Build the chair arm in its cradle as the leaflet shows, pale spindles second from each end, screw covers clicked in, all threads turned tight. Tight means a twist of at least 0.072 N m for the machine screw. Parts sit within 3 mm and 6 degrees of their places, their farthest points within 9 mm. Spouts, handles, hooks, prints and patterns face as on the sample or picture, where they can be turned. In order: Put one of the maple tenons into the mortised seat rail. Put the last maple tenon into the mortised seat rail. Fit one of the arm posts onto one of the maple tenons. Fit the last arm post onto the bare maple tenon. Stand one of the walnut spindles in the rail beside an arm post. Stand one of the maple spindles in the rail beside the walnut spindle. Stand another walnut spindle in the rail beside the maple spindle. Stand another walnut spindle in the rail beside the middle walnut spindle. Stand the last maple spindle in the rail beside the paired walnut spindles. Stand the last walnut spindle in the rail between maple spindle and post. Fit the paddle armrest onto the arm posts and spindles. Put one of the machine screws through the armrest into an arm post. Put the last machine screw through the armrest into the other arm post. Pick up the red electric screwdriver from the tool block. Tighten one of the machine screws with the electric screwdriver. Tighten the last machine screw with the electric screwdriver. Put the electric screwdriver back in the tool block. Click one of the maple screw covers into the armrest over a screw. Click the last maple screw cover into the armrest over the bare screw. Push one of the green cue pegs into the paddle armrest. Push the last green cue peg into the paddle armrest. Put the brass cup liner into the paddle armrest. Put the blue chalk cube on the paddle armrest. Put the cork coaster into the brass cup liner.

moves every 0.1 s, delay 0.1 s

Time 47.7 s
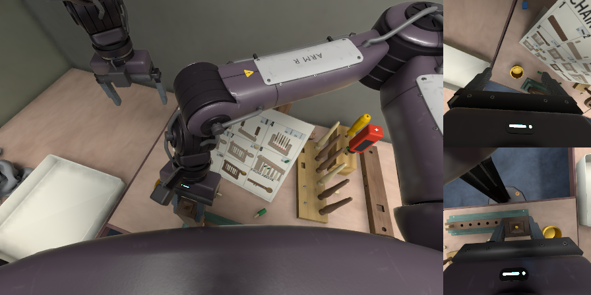C559 R483612272486590459405500532044e565538314 L448589339500600500600500505110e403507281

R500512499
R500511499
R501511499
hold
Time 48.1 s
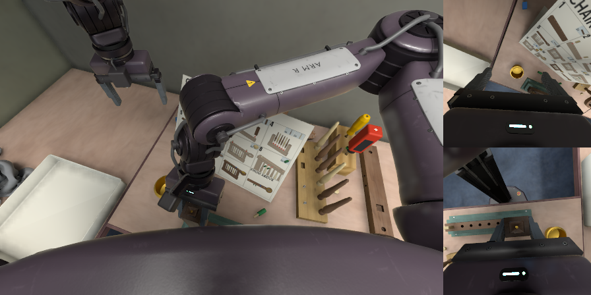C559 R484615271487590459405500532044e565540315 L448590340500600500600500505110e403507282

hold
hold
R500501499
R498492501
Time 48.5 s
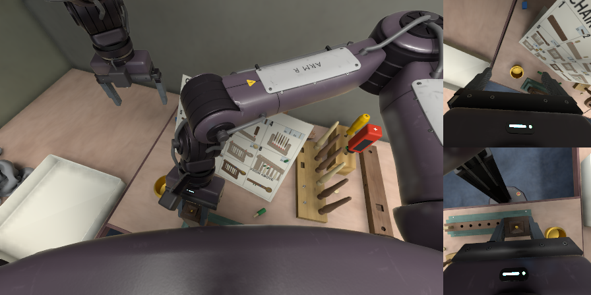C559 R484615272486590459405500532044e565540315 L448590340500600500600500505110e403507282

R487485508
R477483515
R476487515
R482492511
